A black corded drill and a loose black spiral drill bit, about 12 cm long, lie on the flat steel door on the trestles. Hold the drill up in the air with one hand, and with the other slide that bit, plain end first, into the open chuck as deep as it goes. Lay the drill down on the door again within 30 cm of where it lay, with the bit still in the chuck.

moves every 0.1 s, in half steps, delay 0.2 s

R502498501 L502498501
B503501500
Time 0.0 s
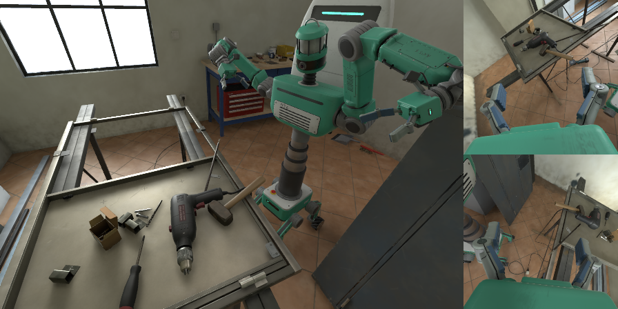C535 R508579503542555428419487443116e496554626 L594564373414552496503513599116e610523453

B510503501
B521507502
R500498494 B532510503
B542514503
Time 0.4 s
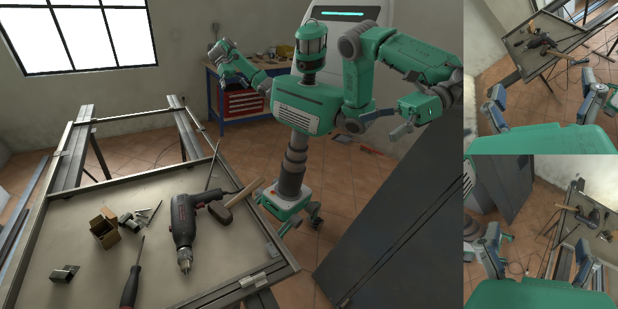C535 R507579501542555428419487443116e495555624 L593564372414552495502513599116e609523452

B550516504
B557518505
B561519506
B565520506
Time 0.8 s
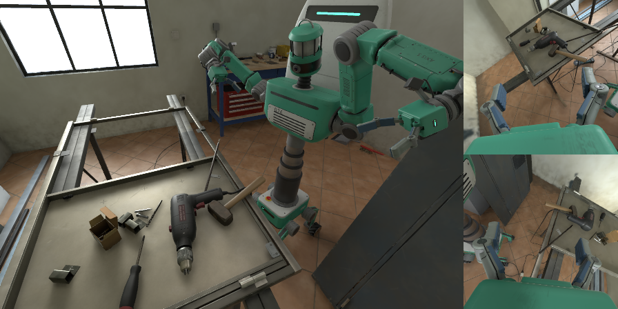C535 R496579483543555429420487442116e484554608 L583564355415552495501513599116e600523437

B566521506
B566521506
B563520505
B559518505
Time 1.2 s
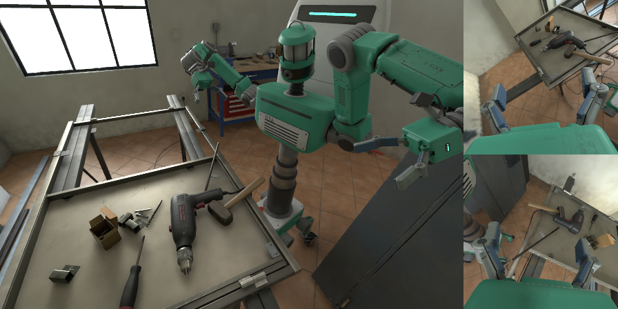C535 R480579458544555429421487440116e467554583 L570564331415552493500513599116e586523415

B552516505
B545514504
B536512503
B526509502
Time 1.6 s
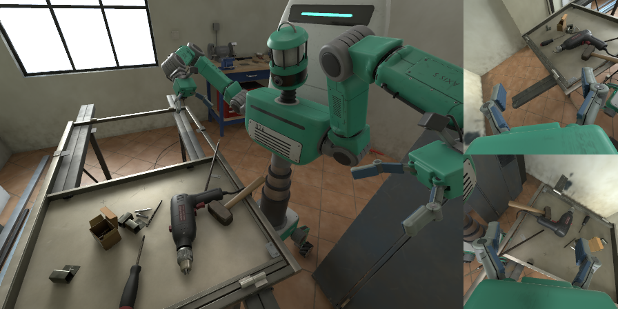C535 R467579435545555430422487439116e451554560 L559565310415552492498512599116e573523393

B515505502
hold
hold
L501494507
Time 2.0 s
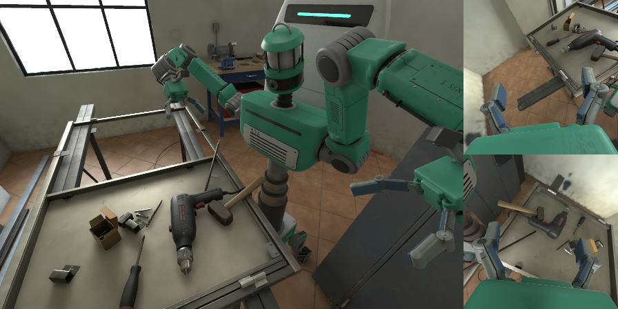C535 R462579425546556431422487438116e444554549 L555565301415552492498512599116e567523383

hold
hold
hold
hold
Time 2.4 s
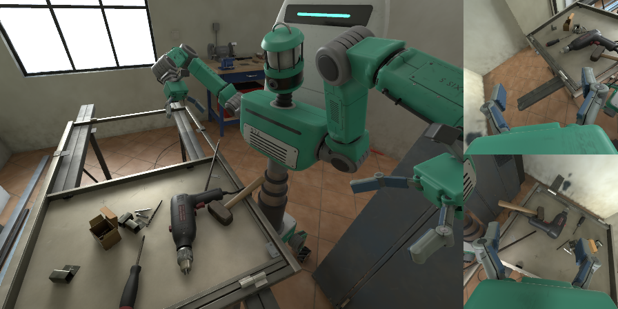C535 R462579427546555430422487439116e444554549 L555564302415552491498513599116e567523383

R502498501 L491508496501498498500
R499500502 L471520490500494496495
R495502502502502501500 L444538484500490494500
R494504504504504502500 L430546480501488492500
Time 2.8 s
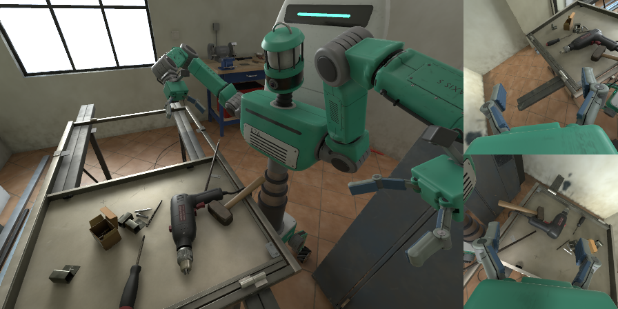C535 R462579427546555430422487439116e444554549 L553566301415553491497512599116e566523382

L451532487500490494500e477510508
L483510495e525484512
R506496502500500500500 L506496500e554468511
Le560470507
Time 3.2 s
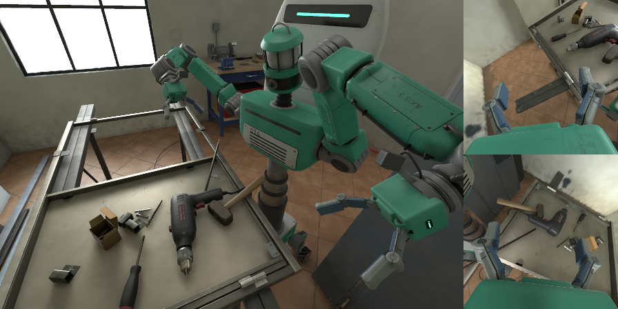C535 R460581427544557431421488440116e444554549 L541573298419557485491512599111e558527384

R500498500502502501500 L484510496501496498497e529484508
R491504501504504502500e496506498 L444534490502490496500e479508509
R485510505504506500500e494510500 L411550490500484494496e449522514
R480514507506508500500e493510501 L399552493500480496500
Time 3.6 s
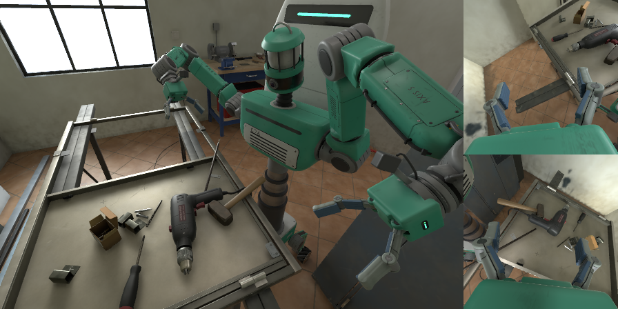C535 R461580427543557431421488440116e444554549 L539575297419557484489512599108e568521386

R481512509508508501497e497506501 L397548503500478500496e445526529
R483512510508508501500 L400544511501476503500e469514533
R482512508508508501500 L400540517503474503495e492502531
R482512506507510503500 L400536524502472505500e499496528
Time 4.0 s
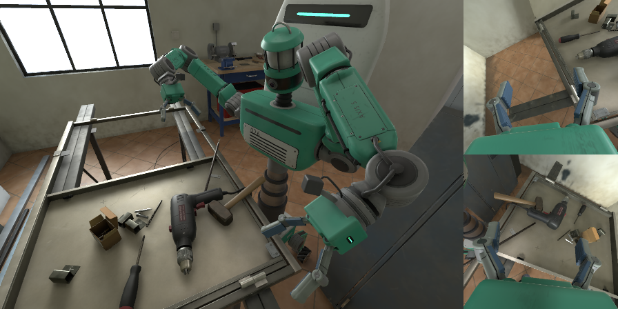C535 R456584429540561431418491444116e443556550 L517586297424559473475512596100e557526391

R482512506507510503500e497502501 L400532533503470508495e502498527
R482514508508508501500 L402528540507468509500e502498522
R482514508508508501500 L403524547510468508495e502500516
R482512506508510501500 L407520553511466509500e504498506
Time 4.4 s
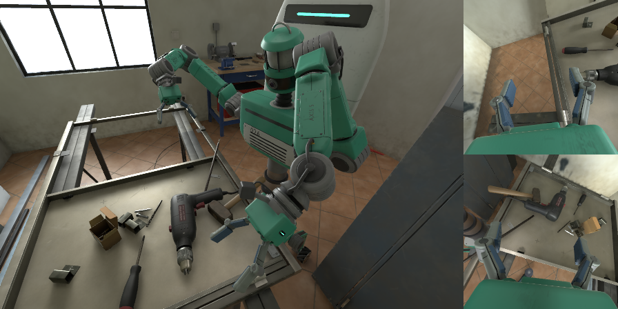C535 R452587430535565432414493449113e444556551 L496595303429557460456508589090e556526397

R482512506508510501497 L414518556514464508495e512494487
R482512508508508501500 L422516559517464507500e517492464
R482512508507508503496 L427516561517466505495e516496440
R482514506509508504500 L435514564518466503500
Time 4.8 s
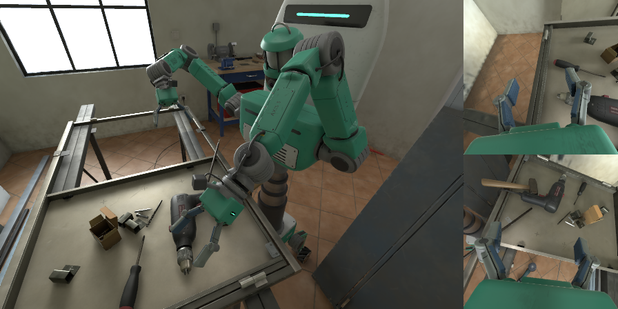C535 R447591432530569434411496454113e444556551 L476600314437558448435497576080e558525398

R482514506510508502500 L443514565520468499495
R482514508508510501500 L446516569520468498500
R482512508508510501500 L450520570522468494494
R482512508508508501500 L453522574523470492500
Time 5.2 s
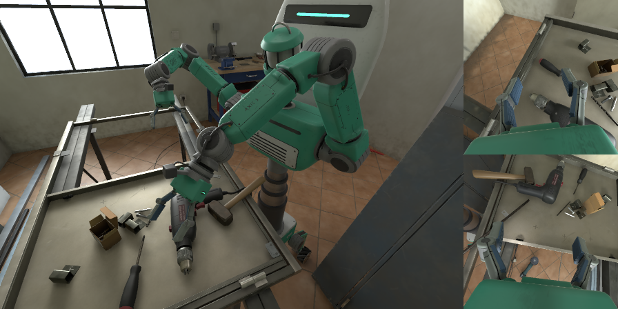C535 R442594433526573437409497459109e445554551 L462603328450565443418487556070e559526388

R482512508507508503497 L456522575524472488494
R482514508507510503500 L457526579523474486500e438554483
R487508505506508502500 L470520563518480488500e452550465
L488510530509490493500e476536447
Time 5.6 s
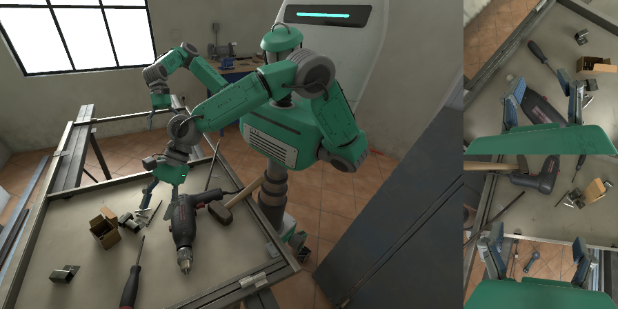C535 R438597435521577439406498465109e446553550 L451608344468578445407486535058e549533386

R503498499502500501500 Le495526438
L506496496e501526435
R505496498 Le500530437
Le497536438
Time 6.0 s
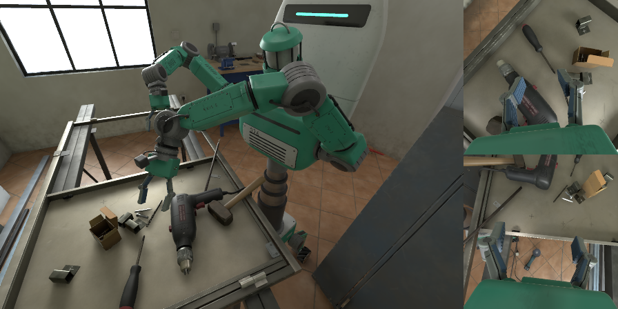C535 R436599436519578441405499468106e447551550 L448611350476582448404489527058e543540377

R502498501 L497500507503498499494e487542452
R494504504502504501500 L482512538508490490500e454558492
R486510507506508500500 L468528567516484483491e422572533
R481512509506508500500 L459548578517484481500e413582555
